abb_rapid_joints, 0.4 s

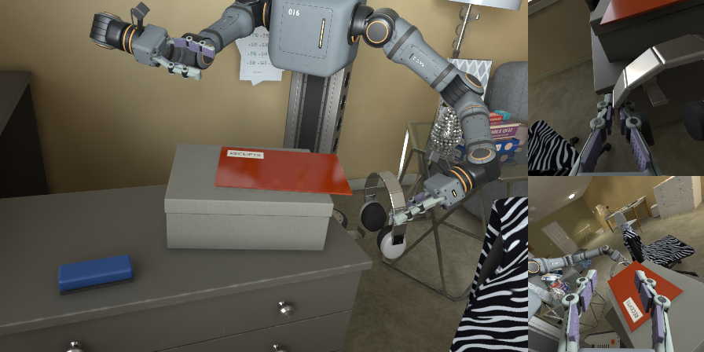R joints 64 6 46 89 -107 -41, 625 -49 1009, -17 97 -16, 85 7 -51, 60. L joints -9 63 78 127 -55 -104, 518 425 725, 60 -62 -50, -79 -54 -27, 7. Torso joints 548. Camera 1383 452 1210, -82 -35 -46, -43 90 9
T_ROB_R: MoveAbsJ [63.7,5.9,46.1,88.7,-106.6,-40.6], vmax, fine, tool0;
T_ROB_R: g_MoveTo 59.6;
T_ROB_L: MoveAbsJ [-8.6,62.7,78.2,127.5,-54.5,-104.4], vmax, fine, tool0;
T_ROB_L: g_MoveTo 7.4;
Set_torso [547.7];

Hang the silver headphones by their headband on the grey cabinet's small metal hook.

T_ROB_L: MoveAbsJ [-4.9,46.2,61.0,129.7,-56.1,-123.8], vmax, fine, tool0;
T_ROB_L: g_MoveTo 0.0;
